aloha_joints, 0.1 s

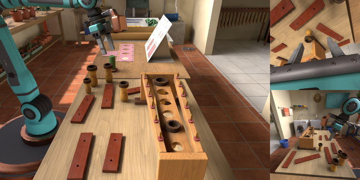R joints 16 -17 109 -4 70 11, 526 -150 229, 28 -15 -95, 44 90 -1, 67. Camera 582 -1049 506, 7 87 -48, 100 -8 0
[0.284, -0.297, 1.895, -0.065, 1.229, 0.186, 0.61]

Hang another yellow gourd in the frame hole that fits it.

[0.244, -0.421, 2.027, -0.024, 1.224, 0.066, 0.61]
